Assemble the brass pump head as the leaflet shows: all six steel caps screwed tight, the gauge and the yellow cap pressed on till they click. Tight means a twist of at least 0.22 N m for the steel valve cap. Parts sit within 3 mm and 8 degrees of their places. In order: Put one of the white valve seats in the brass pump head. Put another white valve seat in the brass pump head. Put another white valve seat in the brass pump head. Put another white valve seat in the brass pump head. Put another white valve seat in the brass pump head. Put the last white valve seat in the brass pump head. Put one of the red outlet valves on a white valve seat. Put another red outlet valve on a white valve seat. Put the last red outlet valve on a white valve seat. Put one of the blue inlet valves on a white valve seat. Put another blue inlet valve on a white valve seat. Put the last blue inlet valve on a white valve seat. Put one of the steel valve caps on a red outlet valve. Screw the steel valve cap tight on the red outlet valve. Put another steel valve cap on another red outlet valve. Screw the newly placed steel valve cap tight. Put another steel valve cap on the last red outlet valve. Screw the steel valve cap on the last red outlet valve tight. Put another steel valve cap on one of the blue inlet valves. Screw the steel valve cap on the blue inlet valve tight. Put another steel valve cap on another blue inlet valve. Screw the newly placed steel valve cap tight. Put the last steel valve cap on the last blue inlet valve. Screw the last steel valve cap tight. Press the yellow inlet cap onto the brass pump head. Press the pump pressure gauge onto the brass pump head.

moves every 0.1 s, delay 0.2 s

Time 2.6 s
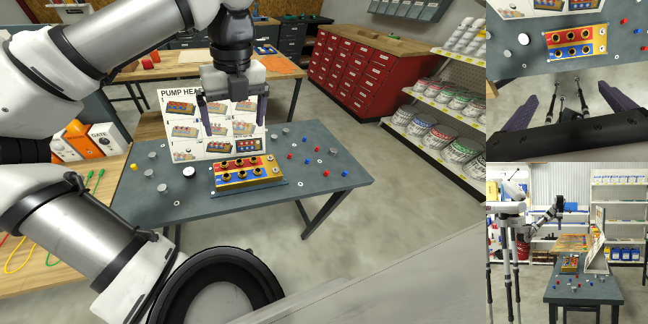C548 R494557327499600499595501531110e423532282 E482548

hold
R496504500
R491509499
R483517498
R476523497500499499460
R470530496500498499460
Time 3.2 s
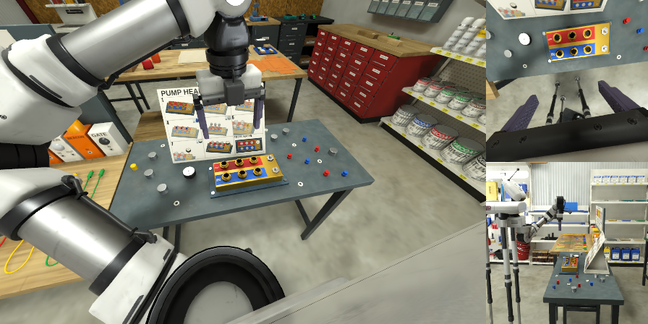C548 R490561327499600499595501531110e420535280 E482548

R465534495500497500460e479524472
R463536495500497501460e482514461
R462537495500498501467e484515461
R463537495500498500500e487513460
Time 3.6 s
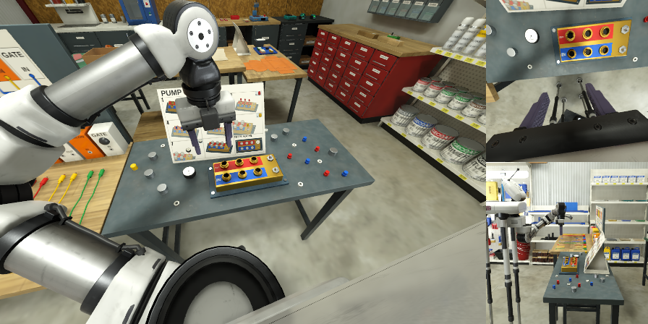C548 R476575325500600499594500534053e412544269 E482548

R463537495500498500500e490512461
R462536495500498501500e490517464
R462536495500497501500
R463538496
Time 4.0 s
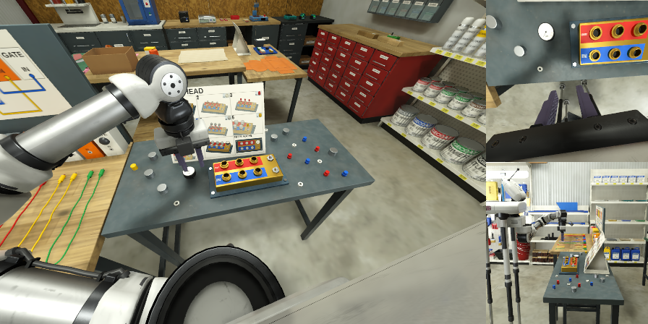C548 R460591323500600499593500537034e407551253 E482548

R464539496501498500500
R467540495501497500500
R471543495500497501500
R478543497500498501500
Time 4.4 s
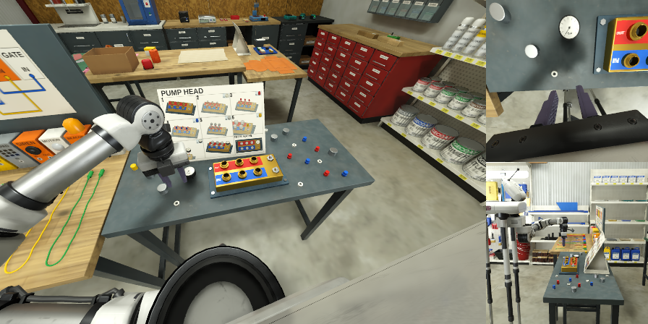C548 R445608321501600500592499540034e404564242 E482548

R485540499500498501500
R492532499
R497524499
R499514500
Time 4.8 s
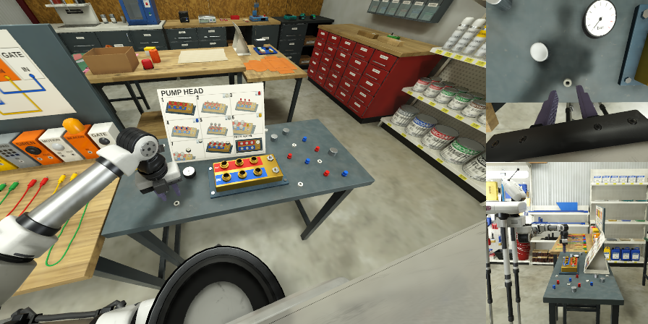C548 R438624320500600500591500542034e404573237 E482548

hold
hold
R500500500
R502504500
R504508499
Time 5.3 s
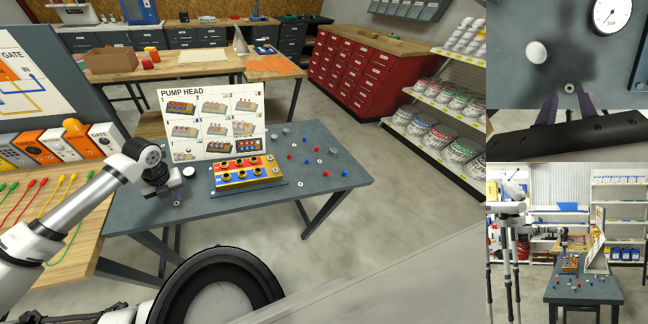C548 R438628320500600500591500542034e404575237 E482548

R504510499
R502511500
R501510501
R500508500
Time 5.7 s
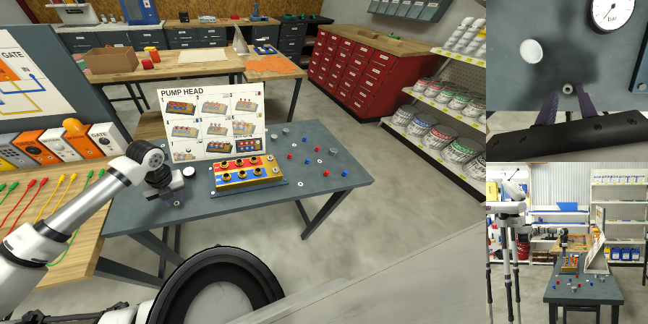C548 R439631320500600500591500542034e403576237 E482548

hold
hold
R500500500500500500478
hold
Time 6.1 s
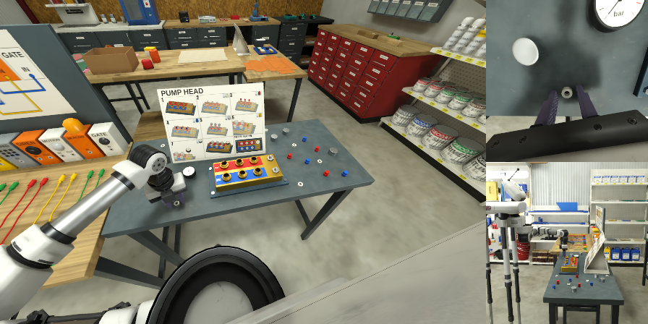C548 R439634320500600500591500542034e403577237 E482548

hold
hold
hold
hold
hold
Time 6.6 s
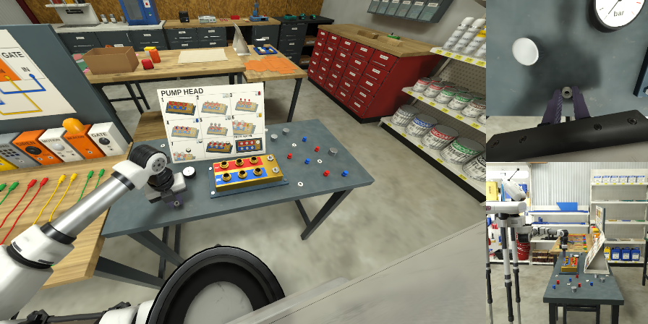C548 R440634320500600500591500542018e403577237 E482548

hold
R501491501
R503481502
R510473509
R520471517
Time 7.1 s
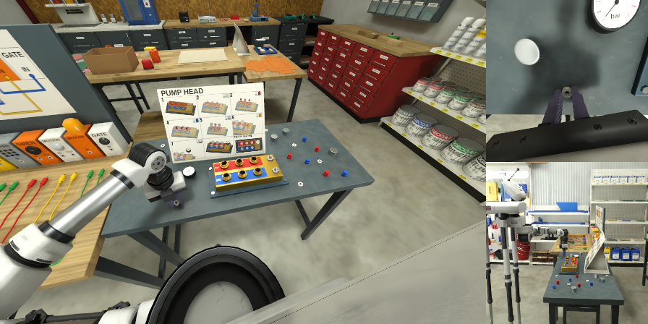C548 R440630320500600500591500543018e403575238 E482548

R530474526
R538479532
R541483535500500499500
R542484535
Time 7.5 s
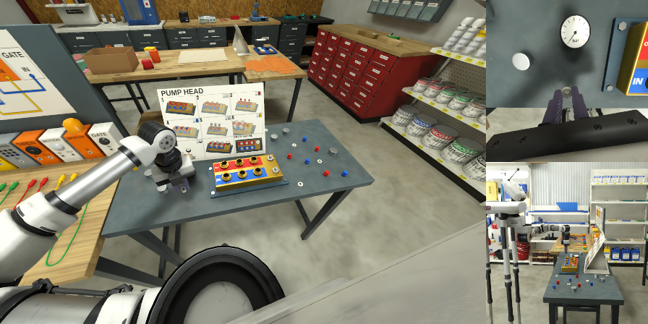C548 R451619330499600499591501543018e404568254 E482548

R542484535
R541484535
R538487532
R532490528
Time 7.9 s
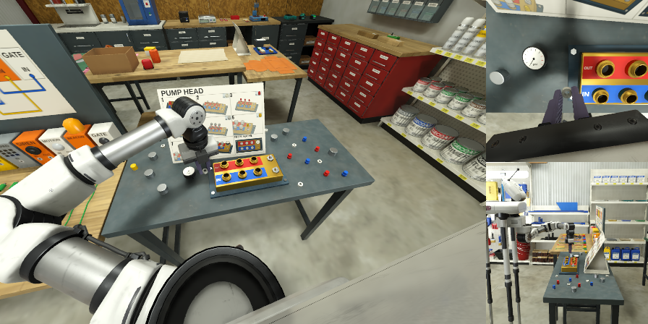C548 R469613345500600499590501543018e410562278 E482548

R523497520
R514503512
R506504505
hold
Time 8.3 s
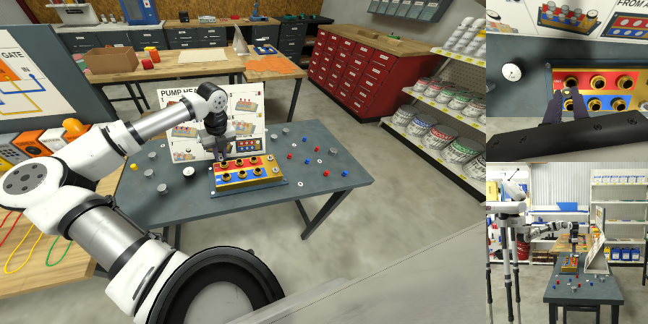C548 R479611354500600499590501543018e416560291 E482548

hold
R501504500
R502507500
R502508499
R500507499
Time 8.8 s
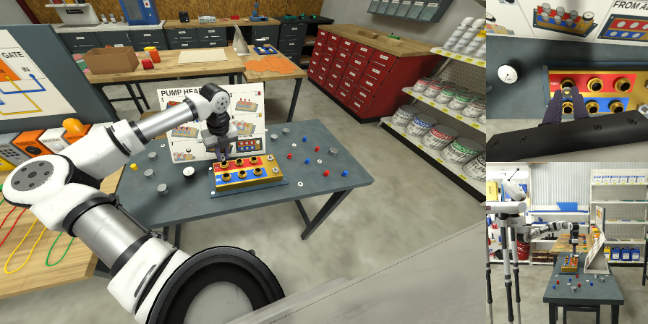C548 R480612354500600500590500543018e416561291 E482548

R500507500
R500507500
R500507500
R500507500
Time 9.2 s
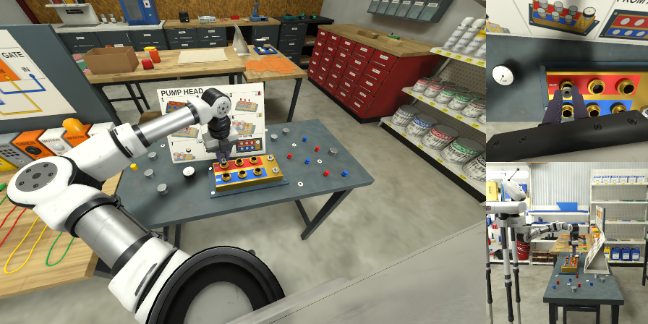C548 R480615354500600500590500543018e416562292 E482548

R500505500
R500502500500500500516
hold
hold
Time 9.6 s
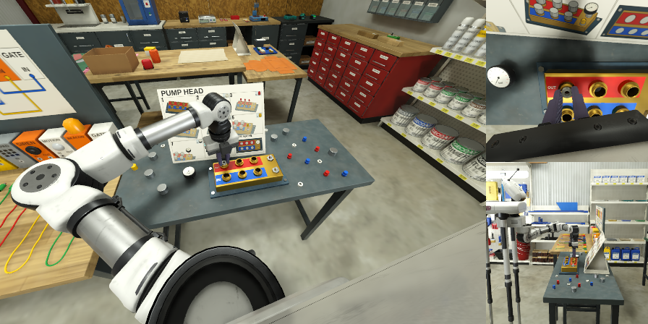C548 R480618354500600500591500543018e416563292 E482548

hold
hold
R500501500
hold
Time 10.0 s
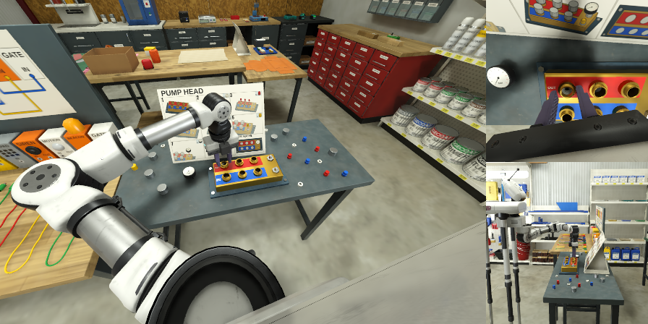C548 R480618354500600500591500543034e416563292 E482548

hold
hold
R502491500
R506483499
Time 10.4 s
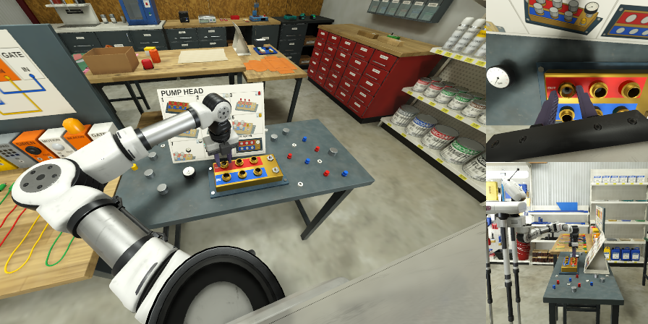C548 R480618354500600500590500543034e416564292 E482548

R521484496
R538490493
R550496491
R555499490
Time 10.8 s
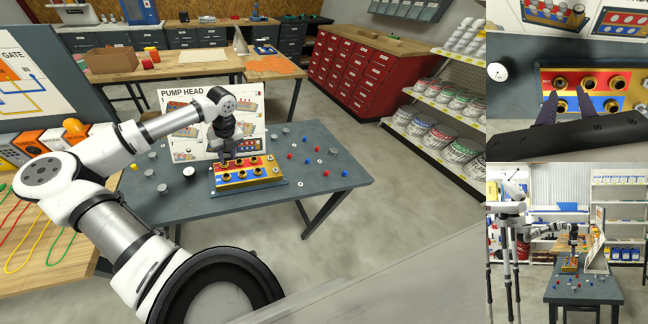C548 R489612353500600500590500543034e419560296 E482548

R556501490
R557501490
R557501489
R557501489500500499500
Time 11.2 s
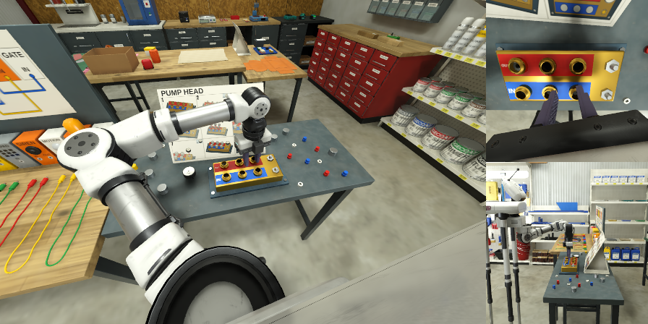C548 R512612348499600500590501543034e431557310 E482548

R556501490
R556502490
R555507490
R553513490
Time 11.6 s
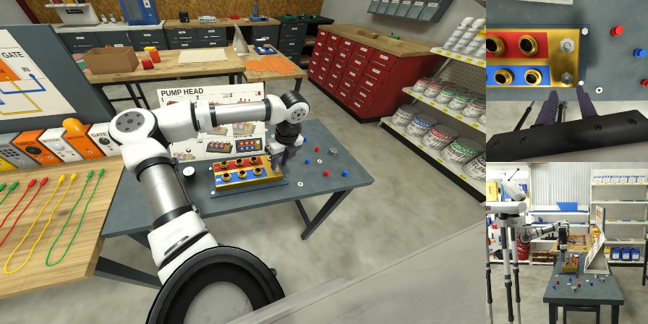C548 R536613344500600500590500543034e449554323 E482548

R542523493
R529531495
R515530497
R505522499
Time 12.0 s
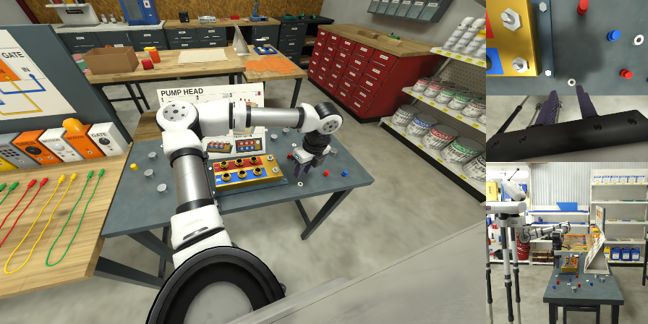C548 R554622341499600500590501543034e465558331 E482548

R501511500
R500504500
hold
hold
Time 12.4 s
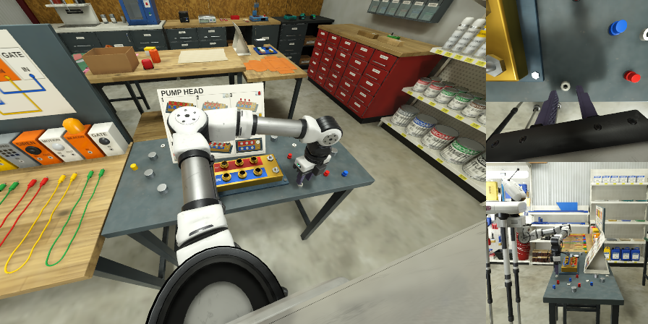C548 R556628340500600500590500543034e466561332 E482548

R498504500
R497508501
R498511501
R499512500
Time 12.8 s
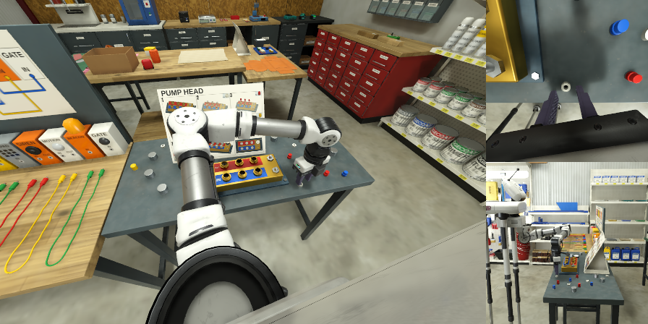C548 R555630340500600500590500543034e466561332 E482548

R500510500
R500507500
R500504500
hold
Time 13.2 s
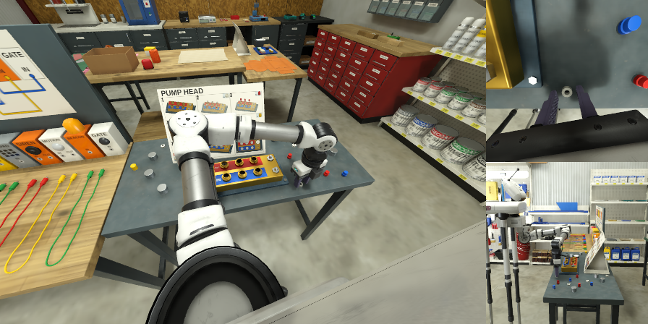C548 R555634341500600500590500543034e466563332 E482548

hold
R500500500500500500479
hold
hold
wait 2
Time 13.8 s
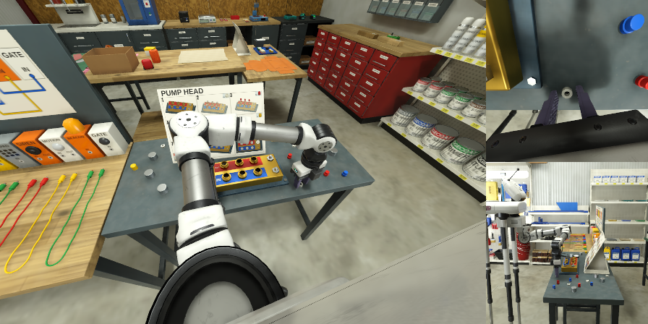C548 R555634340500600500590500543020e466564332 E482548

hold
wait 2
R500492500
R499483500
R495473501
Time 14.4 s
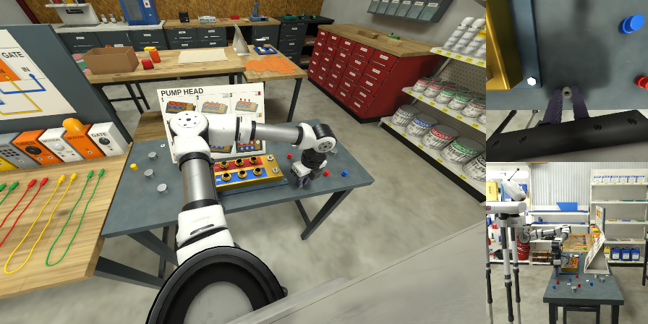C548 R555633340500600500590500543018e466563332 E482548

R490466503
R479464506
R468466509
R459473511
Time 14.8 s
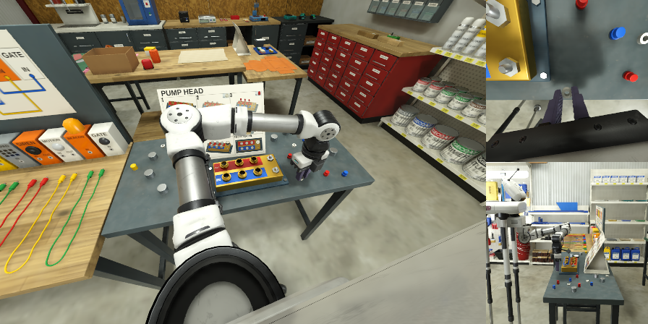C548 R550620342500600500590500543018e461557329 E482548

R454481513
R451488513
R451492513
R450495514
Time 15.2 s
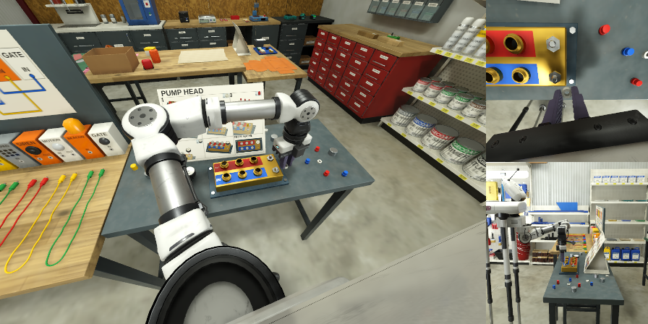C548 R532611347500600500590500543018e445554320 E482548

R450495515
R450495514
R452496513
R457501512
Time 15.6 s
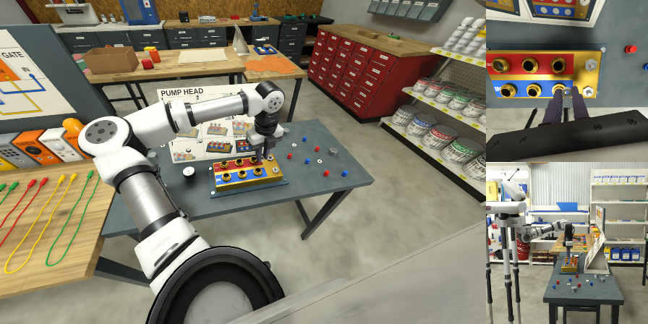C548 R511608353501600500590500543018e431555309 E482548

R465507510
R478513507
R490514503
R497509501
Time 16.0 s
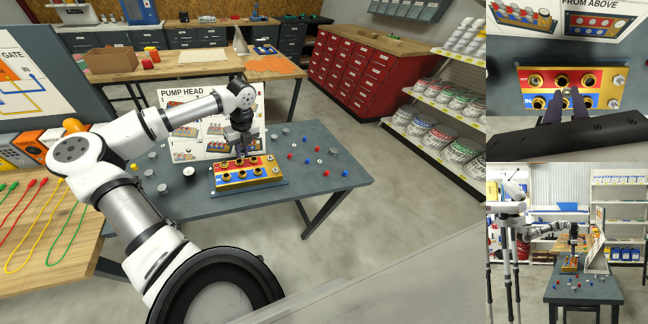C548 R496611357501600500590500543018e424558302 E482548

hold
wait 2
R500504500
R500507500
R500508500
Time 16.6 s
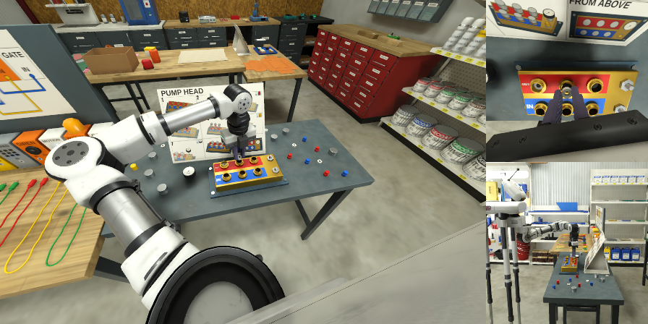C548 R495613357500600500590500543018e424560302 E482548

R500506500
R500506500
R500505500
R500504500
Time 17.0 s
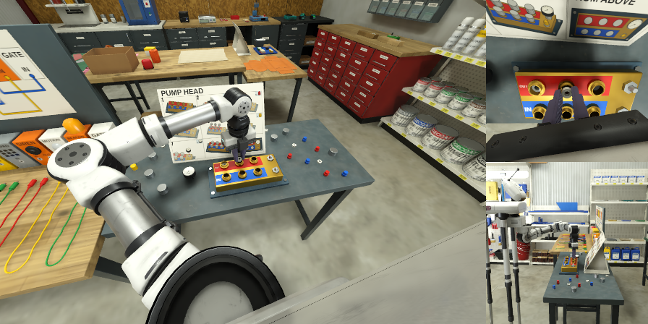C548 R495616357500600500590500543018e423561302 E482548

R500502500501500500516
R500501500
hold
hold
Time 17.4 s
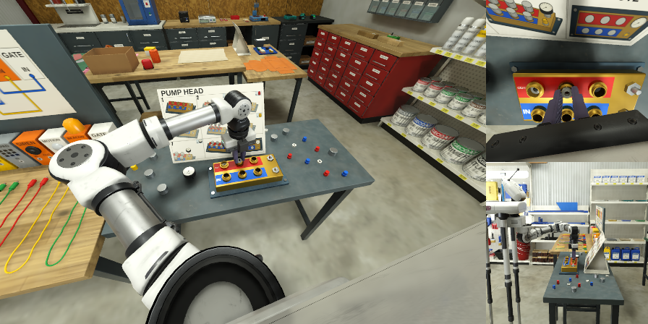C548 R495618357500600500590500543018e423562302 E482548

hold
hold
hold
hold
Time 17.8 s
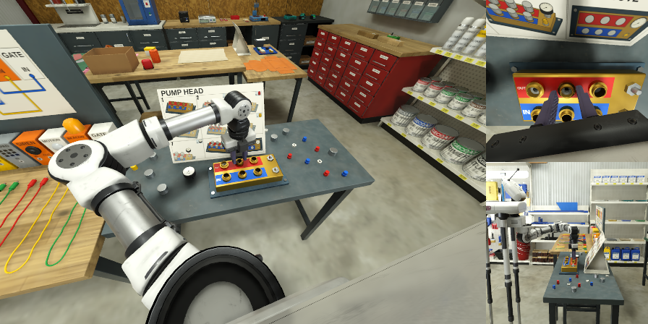C548 R495618357500600500590500543034e423562302 E482548

hold
R501492501
R505484503
R519485511
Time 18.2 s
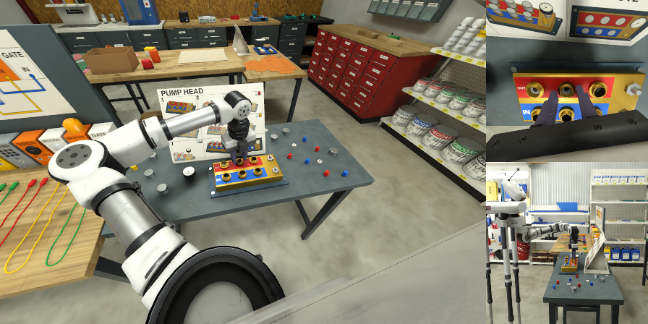C548 R495617357500600500590500543034e423561302 E482548

R533492519
R543499526
R546503528
R548504529
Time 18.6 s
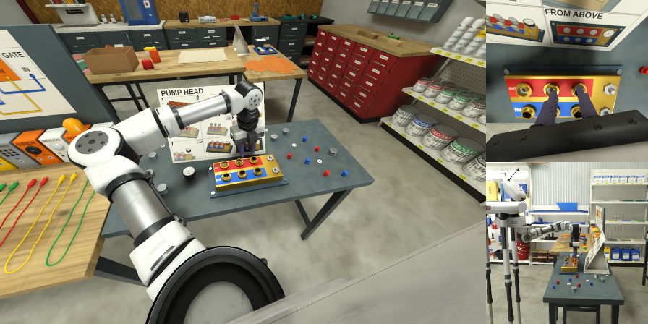C548 R507613365500600500590500543034e434559312 E482548

R548505529
R549505529
R549504529
R548504530
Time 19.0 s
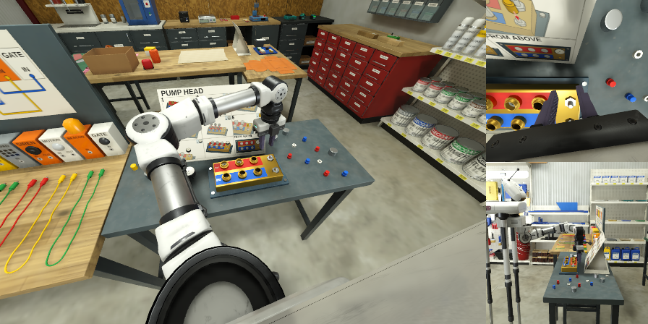C548 R528614377500600500590500543034e453560326 E482548

R548505530
R548506529
R547508528
R540516524
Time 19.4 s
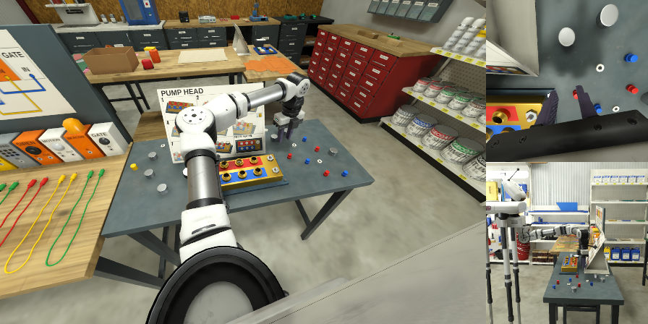C548 R548616389500600500590500543034e477562335 E482548

R530524519
R517525512
R506520506
R501512502
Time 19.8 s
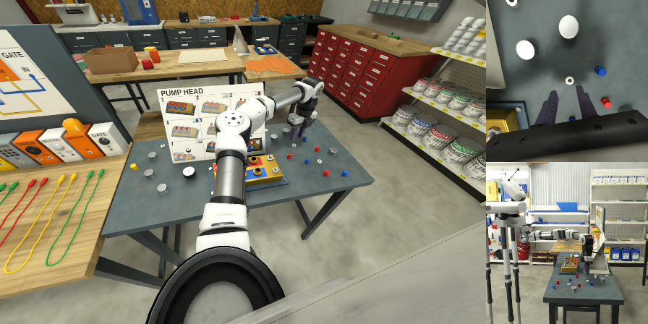C548 R561625397500600500591500543034e494567337 E482548

hold
hold
hold
R499504501
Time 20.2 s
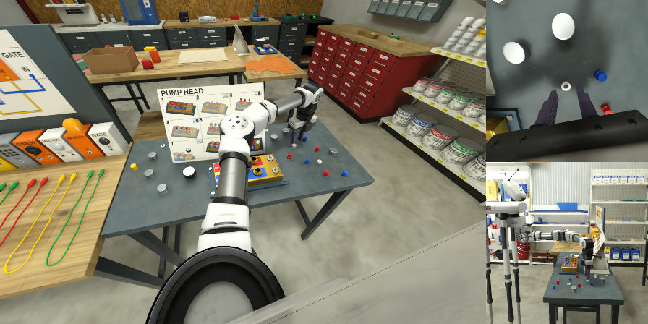C548 R562628398500600501591500543034e494569337 E482548

R498509501
R498513501
R499513501
R500511500
R500508500
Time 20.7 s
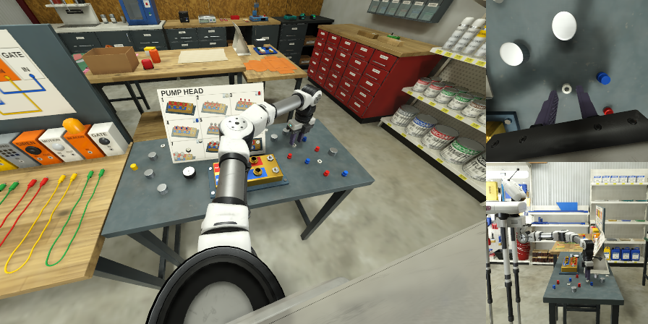C548 R561632398500600500590500543034e494571337 E482548

hold
hold
R500500500500500500479
hold
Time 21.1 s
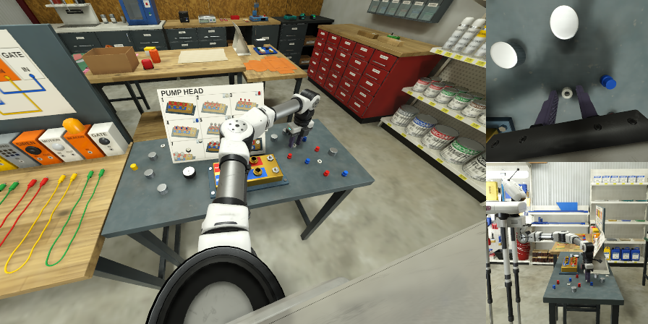C548 R561634398500600501590500543034e494572337 E482548

hold
hold
hold
hold
hold
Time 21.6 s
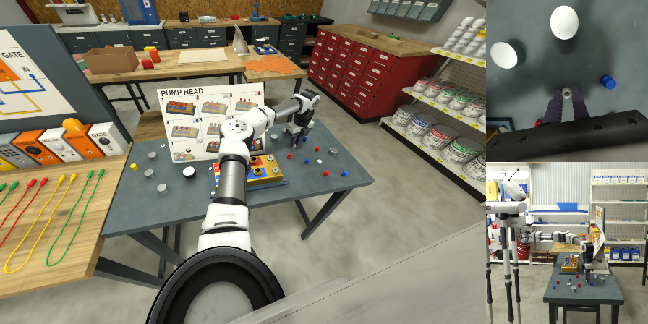C548 R561634398500600500590500543017e494572337 E482548

hold
R500491500
R498482498
R489475492
R479473485
R468476477
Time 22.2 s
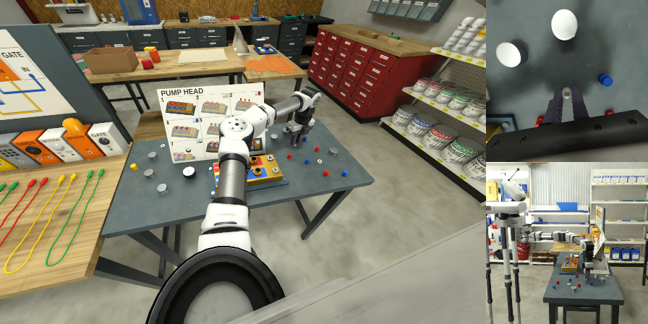C548 R560630397500600501590500543017e491569337 E482548

R461482471
R456487469
R456488468
R456488468
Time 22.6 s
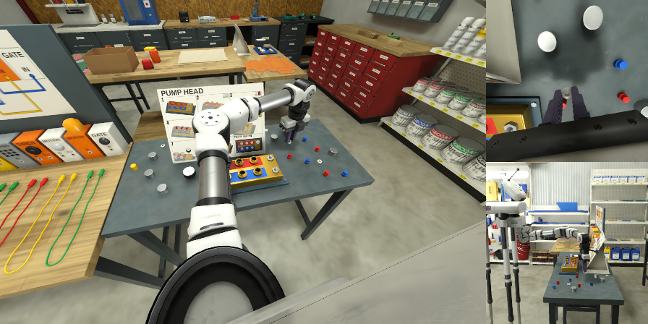C548 R546620387500600501590499543017e470563333 E482548

R456488468
R456488468e453496475
R457489468
R460491471
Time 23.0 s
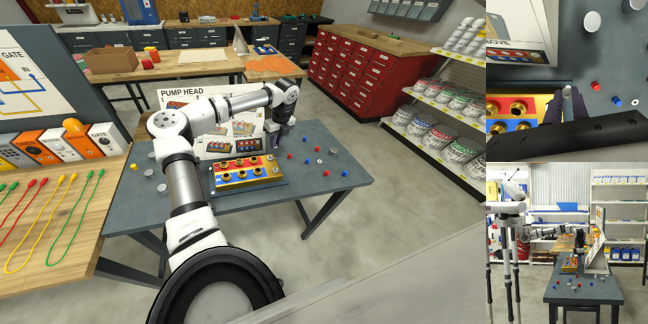C548 R528615374500600501590499543017e449559324 E482548

R465493475
R476500482
R486505489
R493506495
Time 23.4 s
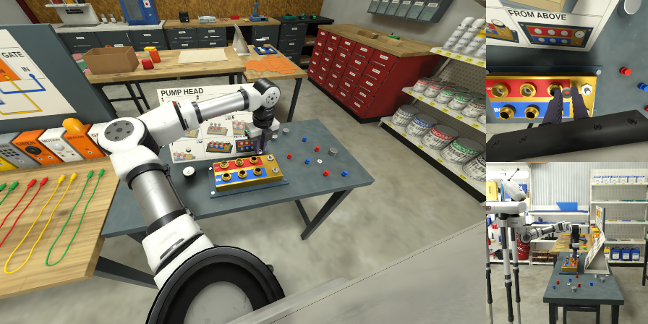C548 R512612363500600501590499543017e435558313 E482548

hold
hold
hold
R500503501
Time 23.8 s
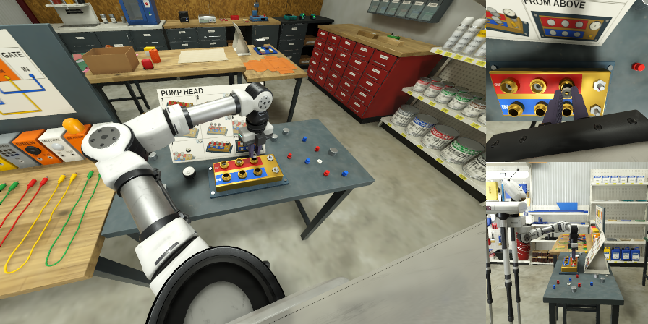C548 R509613360500600500590500543017e433559312 E482548

R500506501
R500507500
R500506500
R500506500
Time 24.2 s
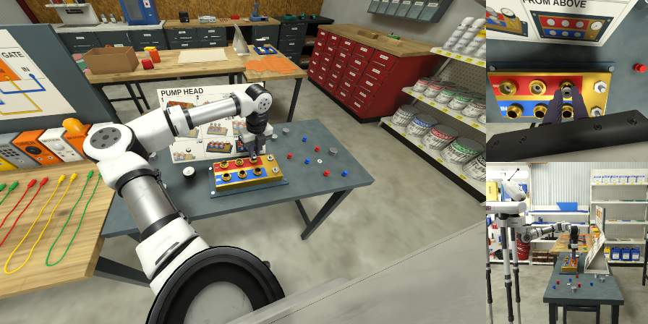C548 R509615361500600500590500543017e433560312 E482548

R500505500
R500504500
R500502500500500500517
R500501500
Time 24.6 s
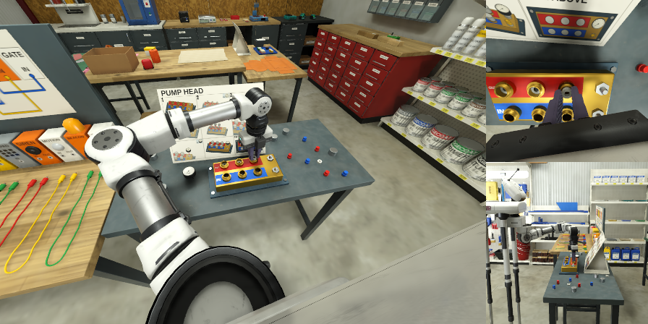C548 R509617361500600500590500543017e433561312 E482548

hold
hold
hold
hold
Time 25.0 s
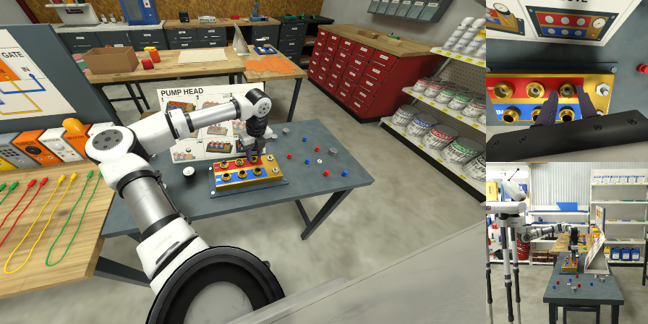C548 R509618361500600500590500543034e433561313 E482548

R501491500
R504483501
R516480502
R531484504
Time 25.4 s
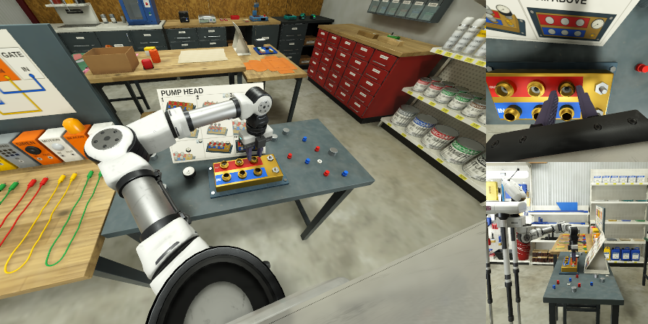C548 R510614361500600500590500543034e434559313 E482548

R544494506
R551503507
R554509507
R555510507
